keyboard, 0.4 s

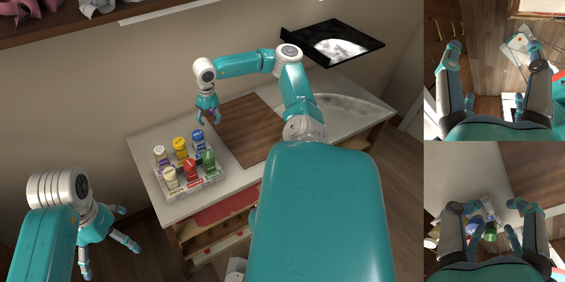R -47 717 756, 1 100 0, 75 -1 -67, 58, tips 0 -36 123, 35 0 123, 0 36 123, -35 0 123. L -259 571 224, 0 100 0, 27 0 96, 126, tips 0 73 123, 73 0 123, 0 -73 123, -73 0 123. Base. Camera 1659, -4 75 66, 100 5 0

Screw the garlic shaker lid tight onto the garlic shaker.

R> d4 f33 w95 q39
